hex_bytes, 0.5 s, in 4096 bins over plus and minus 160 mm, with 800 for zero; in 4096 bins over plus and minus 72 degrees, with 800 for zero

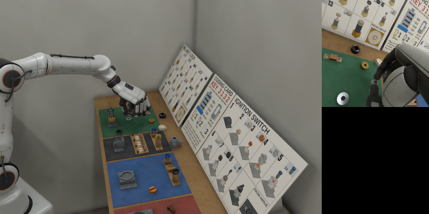R -123 751 1252, 3 100 0, 99 -3 -16, 3, tips 24 48 155, 26 83 156, 9 62 97, -14 58 86, -30 57 78. Base. Camera 800, -1 49 87, 100 1 0

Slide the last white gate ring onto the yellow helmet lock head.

7E268649D7F97EDA35FF5800800800800800800800800800800800800800800800800800800
